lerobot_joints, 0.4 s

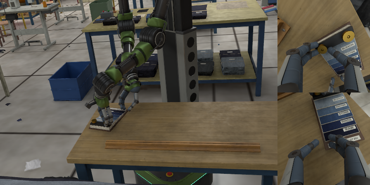R joints -51 -2 77 34 -25 85, 419 151 889, 63 17 -76, 27 -96 0, 24, tips 0 -21 145, 12 20 147, -12 20 146. L joints 5 24 54 37 -89 72, 583 202 903, 1 3 -100, -15 -99 -3, 23, tips 0 19 143, 12 -23 146, -12 -20 146. Torso joints 822. Base. Camera 1218 1368 1670, -53 -73 -44, -77 63 -12
{"right_j1.pos": -50.6, "right_j2.pos": -2.4, "right_j3.pos": 76.7, "right_j4.pos": 34.3, "right_j5.pos": -25.2, "right_j6.pos": 84.8, "right_grip.pos": 19, "right_thumb_x.pos": 0.0, "right_thumb_y.pos": -21.1, "right_thumb_z.pos": 145.4, "right_index_x.pos": 11.5, "right_index_y.pos": 20.0, "right_index_z.pos": 147.0, "right_middle_x.pos": -11.5, "right_middle_y.pos": 20.2, "right_middle_z.pos": 146.4, "left_j1.pos": 5.0, "left_j2.pos": 23.8, "left_j3.pos": 54.5, "left_j4.pos": 37.1, "left_j5.pos": -89.0, "left_j6.pos": 71.8, "left_grip.pos": 18, "left_thumb_x.pos": 0.0, "left_thumb_y.pos": 19.0, "left_thumb_z.pos": 143.1, "left_index_x.pos": 11.5, "left_index_y.pos": -22.5, "left_index_z.pos": 145.9, "left_middle_x.pos": -11.5, "left_middle_y.pos": -20.0, "left_middle_z.pos": 145.5, "t1.pos": 821.8, "forward.pos": 0.0, "left.pos": 0.0, "turn_left.pos": 0.0}

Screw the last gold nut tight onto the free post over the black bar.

{"right_j1.pos": -50.5, "right_j2.pos": -2.4, "right_j3.pos": 76.1, "right_j4.pos": 35.5, "right_j5.pos": -25.1, "right_j6.pos": 83.8, "right_grip.pos": 23, "right_thumb_x.pos": 0.0, "right_thumb_y.pos": -21.4, "right_thumb_z.pos": 145.5, "right_index_x.pos": 11.5, "right_index_y.pos": 19.9, "right_index_z.pos": 147.0, "right_middle_x.pos": -11.5, "right_middle_y.pos": 28.4, "right_middle_z.pos": 148.8, "left_j1.pos": 4.4, "left_j2.pos": 25.5, "left_j3.pos": 55.5, "left_j4.pos": 34.5, "left_j5.pos": -97.9, "left_j6.pos": 65.4, "left_grip.pos": 30, "left_thumb_x.pos": 0.0, "left_thumb_y.pos": 27.8, "left_thumb_z.pos": 145.3, "left_index_x.pos": 11.5, "left_index_y.pos": -25.8, "left_index_z.pos": 146.9, "left_middle_x.pos": -11.5, "left_middle_y.pos": -26.3, "left_middle_z.pos": 146.3, "t1.pos": 821.4, "forward.pos": -0.1, "left.pos": 0.1, "turn_left.pos": 0.0}
